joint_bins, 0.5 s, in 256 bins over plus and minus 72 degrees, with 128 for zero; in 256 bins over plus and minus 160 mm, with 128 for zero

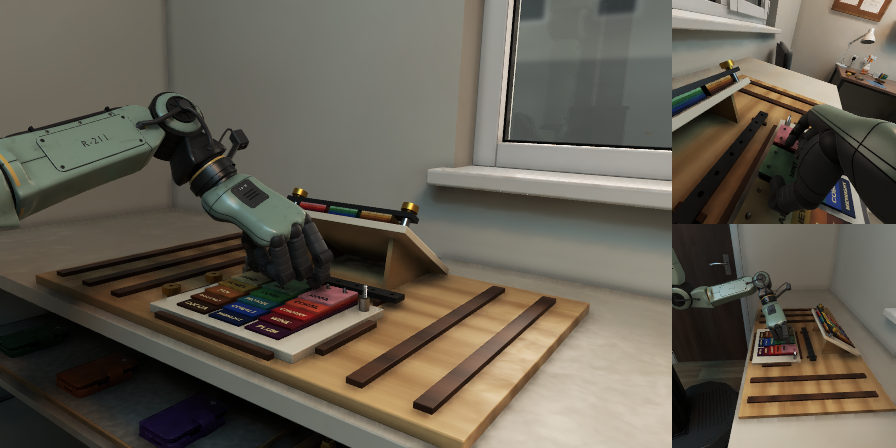R joints 14 2 102 -39 -86 97, 514 -248 51, 34 -13 -93, -31 -95 2, 34, tips 20 20 137, 20 94 138, 8 52 89, -14 48 79. Torso joints 700. Camera -167 -533 277, 93 31 -20, 32 -95 3

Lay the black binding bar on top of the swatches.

130 126 137 132 129 115 40 131 142 121 130 117 121 128 128 128 128 128 128 128
